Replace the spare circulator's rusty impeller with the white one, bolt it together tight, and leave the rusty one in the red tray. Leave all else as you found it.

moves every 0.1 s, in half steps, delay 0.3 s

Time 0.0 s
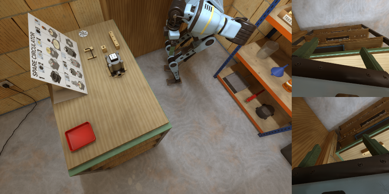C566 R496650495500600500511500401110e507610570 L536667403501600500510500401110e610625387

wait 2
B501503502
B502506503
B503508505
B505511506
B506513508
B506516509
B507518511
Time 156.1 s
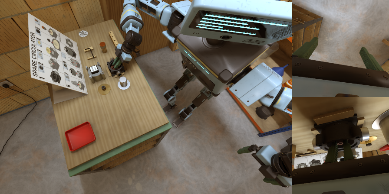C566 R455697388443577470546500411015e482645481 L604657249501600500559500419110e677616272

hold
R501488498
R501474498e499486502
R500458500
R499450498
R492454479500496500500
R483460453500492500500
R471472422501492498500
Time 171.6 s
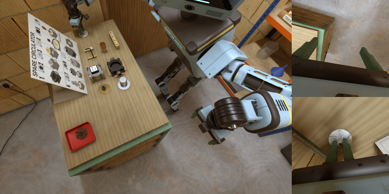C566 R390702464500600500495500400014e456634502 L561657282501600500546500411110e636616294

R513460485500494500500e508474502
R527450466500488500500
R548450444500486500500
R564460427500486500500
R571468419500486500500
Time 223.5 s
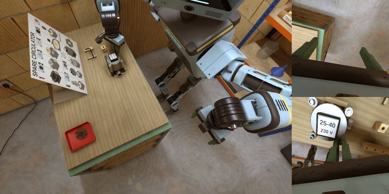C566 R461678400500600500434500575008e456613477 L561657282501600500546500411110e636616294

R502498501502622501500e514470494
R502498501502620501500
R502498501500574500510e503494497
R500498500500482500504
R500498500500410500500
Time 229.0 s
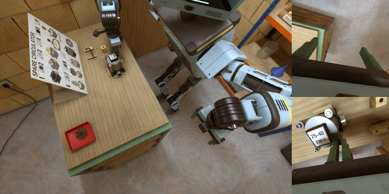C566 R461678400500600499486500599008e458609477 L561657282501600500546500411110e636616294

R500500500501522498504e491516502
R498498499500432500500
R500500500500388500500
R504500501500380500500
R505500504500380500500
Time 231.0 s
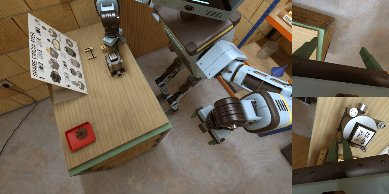C566 R460678400500600500472500404012e452625477 L561657282501600500546500411110e636616294

R500502506500382500500
R497500503500384500500
R496502499501386498500e497512495
R495500494500386500500
R497500495500414500500
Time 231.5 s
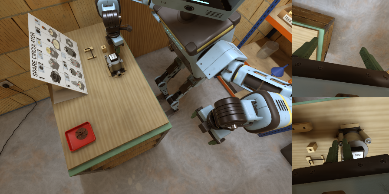C566 R461678401500600500571500430012e451629478 L561657282501600500546500411110e636616294

R499500498500460500500
hold
hold
R500498500502550501487
R500498500502600501500e504480501
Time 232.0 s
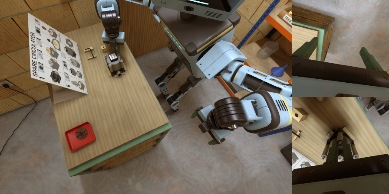C566 R461678400500600500600500493012e450631477 L561657282501600500546500411110e636616294

R500500500500620500500
R500500500499620502500
R500500500500620500500e504484499
R500500500500620500500
R500500500500622500500
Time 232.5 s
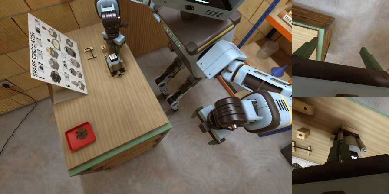C566 R461678400500600500564500423008e451628477 L561657282501600500546500411110e636616294

R500500500499622502500e505482504
R500500500500620500500
R499500502500620500500e506480500
R499500502502620501500
R499500502502620501500
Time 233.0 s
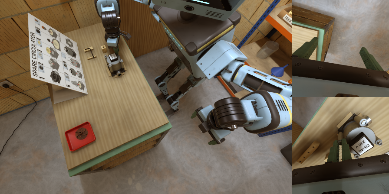C566 R461678400500600500458500409008e452623477 L561657282501600500546500411110e636616294

R499500502500620500500e508478500
R499500502500622500500
R499500502502622501500
R499500502502620501500e509476498
R501500502502620501500
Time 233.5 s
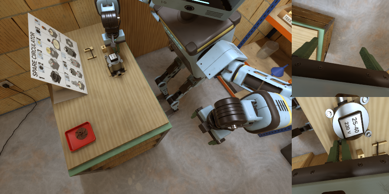C566 R461678400500600499401500486008e454618478 L561657282501600500546500411110e636616294

R501500502502620501500
R501500502500620500500e511476497
R502500501500620500500
R502500501502620501500
R502500501502622499500e512472493
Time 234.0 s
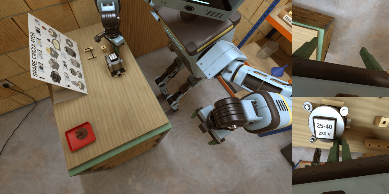C566 R460678400500600500445500583008e456612477 L561657282501600500546500411110e636616294

R502500501500622500500
R502500501500604500510
R500500500500520500505e493514502
R500500500500432500500
R500500500500388500500
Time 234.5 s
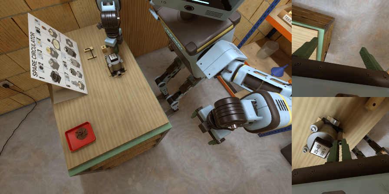C566 R460678400499600500550501586008e459606476 L561657282501600500546500411110e636616294

R504500501500378500500
R508500502500378500500
R505500504500380500500e493520504
R501500504500380500500
R496500505500380500500
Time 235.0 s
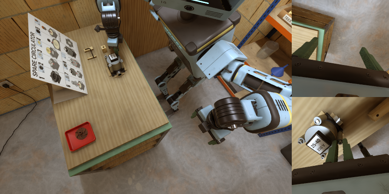C566 R461678400500600500482500598013e455614478 L561657282501600500546500411110e636616294

R495500503500380500500e493520504
R496500501501380498500
R496500501501378498500e494516498
R496502501500380500500
R496500499500380500500
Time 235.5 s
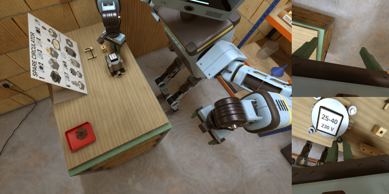C566 R461678401500600500404500527013e453620478 L561657282501600500546500411110e636616294

R497500497500380500500e495516496
R498500493498380499500
R502500494500380500500
R505500497500384500500e500500494
R509500498500388500500
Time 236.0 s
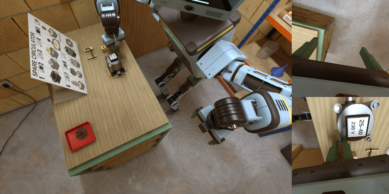C566 R460678401500600500433500425013e452625478 L561657282501600500546500411110e636616294

R508500500500386500500
R505502504501382498500e496516499
R500500506501382498500
R499500504500384500500e498512501
R496500499500384500500
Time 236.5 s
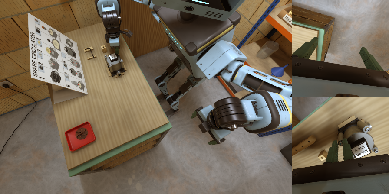C566 R462678400500600500534500406013e451627477 L561657282501600500546500411110e636616294

R495500494500386500500
R495502494500416500500e497510495
R497500497500460500500
hold
hold
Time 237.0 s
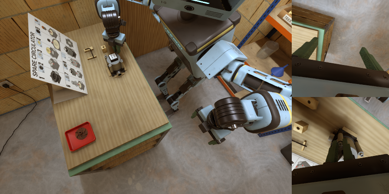C566 R461678400500600500599500483013e450631477 L561657282501600500546500411110e636616294

R500500500500508500487
R500498500500548500500
R500498500500590500500e503486503
R500498500500608500500
R500498500500612500500
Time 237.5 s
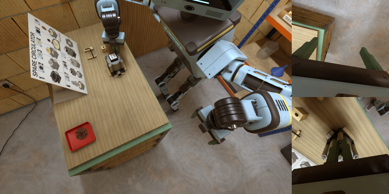C566 R461678400500600500599500487008e450631477 L561657282501600500546500411110e636616294

R500498500502614501500e504482501
R500498500502614501500
R500498500499612502500
R500498500499612502500e505482504
R500498500500614500500
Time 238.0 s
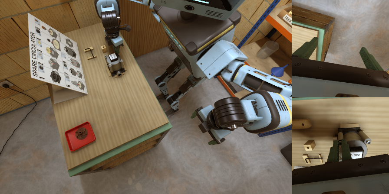C566 R461678400500600500541500409008e451627477 L561657282501600500546500411110e636616294

R500498500500614500500
R500498500500612500500e506480500
R500498500500612500500
R500498500502612501500
R500498500502614501500e506480500
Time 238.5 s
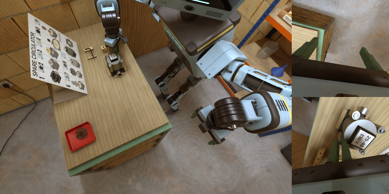C566 R461678400500600500442500419008e452622477 L561657282501600500546500411110e636616294

R500498500500614500500
R500498500499612502500
R500498500499612502500e510474501
R500498500500608500500
R500498500500582500500
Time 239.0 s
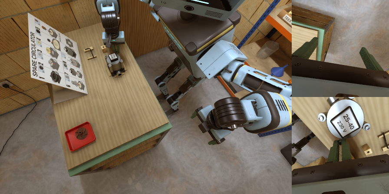C566 R461678400500600500401500510008e454618477 L561657282501600500546500411110e636616294

R500496500500554500500
R500496500500540500500
R500496500500538500500
R500496500502538501500
R500496500502542501500
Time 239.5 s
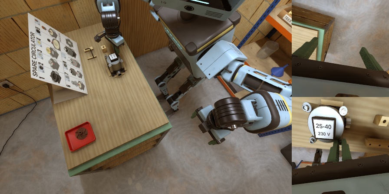C566 R461678400500600500435500576008e455614477 L561657282501600500546500411110e636616294

R500496500500568500500e509480498
R502496501500596500500
R502496501500608500500
R502496501500612500500e514472496
R500496500500614500500
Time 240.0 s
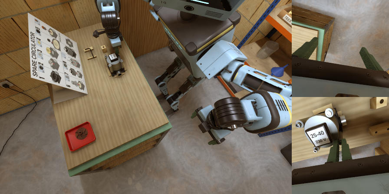C566 R461678400500600500490500599008e457611477 L561657282501600500546500411110e636616294

R500500500500466500500
hold
hold
hold
hold
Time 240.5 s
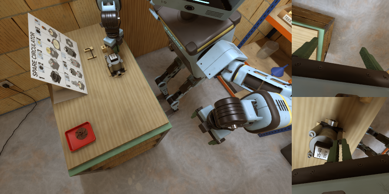C566 R461678400500600500529500596009e458609477 L561657282501600500546500411110e636616294

R500502500500500500510
R500502500500500500506
hold
R500500500
hold
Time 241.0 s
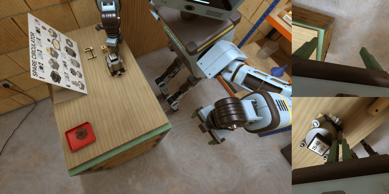C566 R461678400500600500516500599017e457609477 L561657282501600500546500411110e636616294

hold
R500494500500454500500
R500486500500406500500
R500476500500388500500e496510507
R500468500498386499500e499506504
R499472496498386499500e496510499
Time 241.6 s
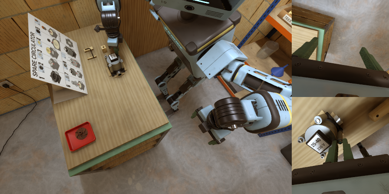C566 R461677400500600500482500598013e457611477 L561657282501600500546500411110e636616294

R497482491499386502503e492516491
R493488481499384502500e491516483
R491490474500384500500e489518474
R488492469500386500500e491516468
R488494465500386500500e492516464
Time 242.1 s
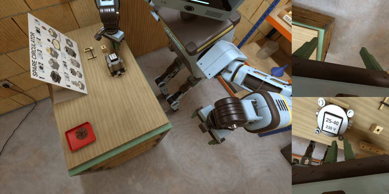C566 R460671398500600499405500533016e455614476 L561657282501600500546500411110e636616294

R487496461500386500500e492520458
R486496458500386500500e494518458
R485498460500386500500e495518461
R486500462498386499500e496516463
R488502465498386499500
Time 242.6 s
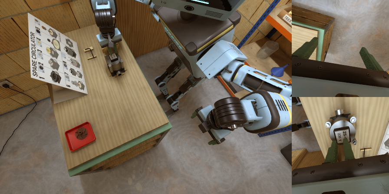C566 R457669388500600500425500433016e453619466 L561657282501600500546500411110e636616294

R489504467500386500500
R490504472500386500500
R490506476500386500500
R493510481500384500500e499516481
R495512488500384500500e500510487
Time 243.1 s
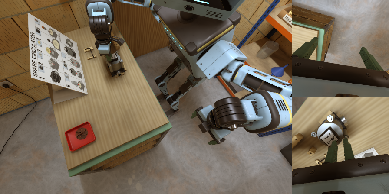C566 R454670379501600500521500402016e452625456 L561657282501600500546500411110e636616294

R498510493500386500500
R501508498498394499500
R500508500500432500500
hold
hold
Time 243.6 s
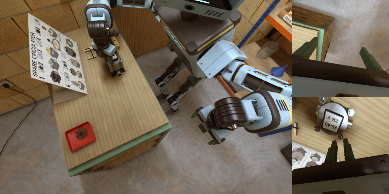C566 R453672376501600500595499469016e452629453 L561657282501600500546500411110e636616294

hold
R502508501498500499500
R504518501
R504522501
R502518501
R500514500
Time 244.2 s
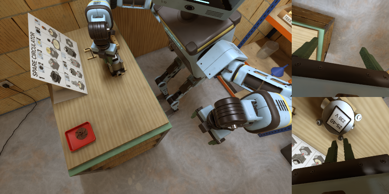C566 R453674376500600500598500480016e451631453 L561657282501600500546500411110e636616294

R500508500500508500483
R499504502500548500500
R499500502499590502500e501488502
R500502500500610500500
R502502501500614500500
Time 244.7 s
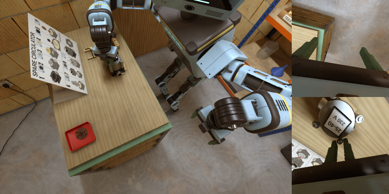C566 R453677376500600500596500474009e451632454 L561657282501600500546500411110e636616294

R502502501500616500500
R502502501500614500500e502484501
R502502499500614500500
R502502499500606500500
R502502499500568500500
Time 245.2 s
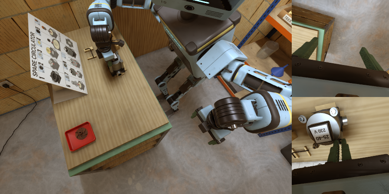C566 R453677376499600500518500402007e451629454 L561657282501600500546500411110e636616294

hold
hold
hold
R502502499500544500500
R500502500500588500500e503488503
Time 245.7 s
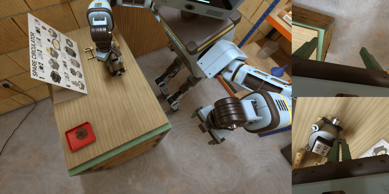C566 R453677377499600500467500406007e452627454 L561657282501600500546500411110e636615294

R500502500498604499500
R500502500500606500500
R500502500500608500500e504484499
R500502500500608500500
R500502500499608502500
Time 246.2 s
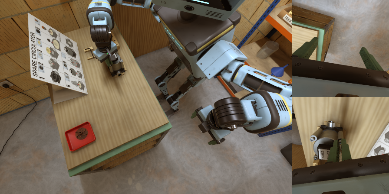C566 R453677377500600500419500442007e452625454 L561657282501600500546500411110e636616294

R500502500499608502500
R501502498500608500500e507480498
R501502498500606500500
R501502498500606500500
R500502500500608500500
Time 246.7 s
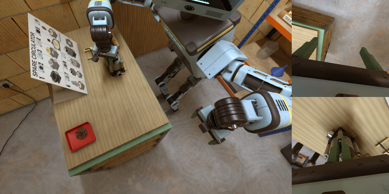C566 R453677377500600500407500537007e454620454 L561657282501600500546500411110e636616294

R500502500500608500500
R500502500502608501500e509478497
R498502499502608501500
R498502499500606500500
R498502499500606500500
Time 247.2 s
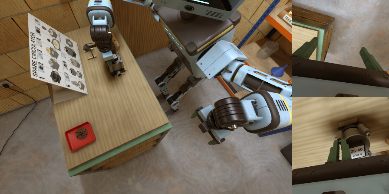C566 R453677377501600500481500598007e456616454 L561657282501600500546500411110e636616294

R500502500502592501510
R500502500502514501506e505492497
R502502501500430500500
R499500502500388500500
R493498502500380500500
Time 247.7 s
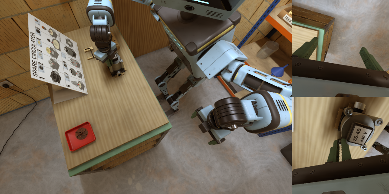C566 R453677376500600500563500578015e458612453 L561657282501600500546500411110e636616294

R492500498500380500500e491522503
R493500496500378500500e492520498
R494500498500378500500e494516498
R501502498500380500500
R503500497500380500500
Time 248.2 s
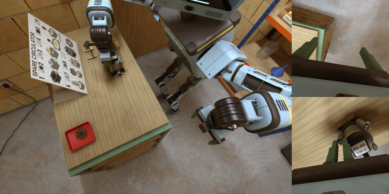C566 R453678376500600500466500594013e455618453 L561657282501600500546500411110e636616294

R505500497500380500500
R504500499500380500500
R504500501501380498500e496514501
R504500501501380498500
R504500501500380500500
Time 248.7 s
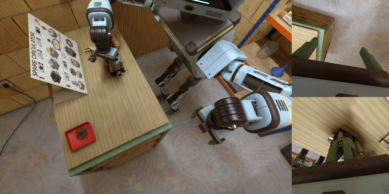C566 R453678375499600500401499510013e453623453 L561657282501600500546500411110e636616294

R501502502500380500500
R498500506500380500500e496510505
R494500505501382498500
R486500504500386500500
R492502500500386500500
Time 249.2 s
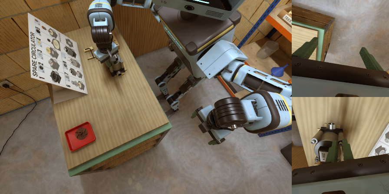C566 R454678376500600500457500410013e452627454 L561657282501600500546500411110e636616294

R495500496500386500500e499506498
R497500497500384500500
R501500496500380500500
R504502501500380500500
R505500506500382500500
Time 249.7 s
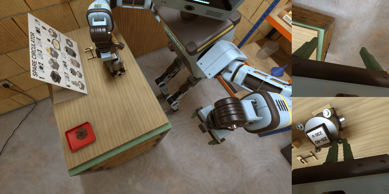C566 R452678376500600499549500413013e451630454 L561657282501600500546500411110e636616294

R505500506500420500500
R501500502502468501500
R500500500
R501500498500500500500
R500500500500504500486
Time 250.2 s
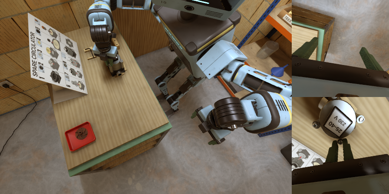C566 R453678377500600499599500485013e451633454 L561657282501600500546500411110e636616294

R500500500500540500500e502488501
R500500500500586500500
R500500500500612500500
R500500500500620500500
R500500500499622502500
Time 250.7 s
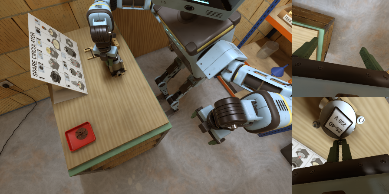C566 R453678376500600500594500466008e451631454 L561657282501600500546500411110e636616294

R500500500499620502500e501484502
R500500500500620500500
R500500500500620500500
R500500500500620500500e504486501
R500500500500620500500
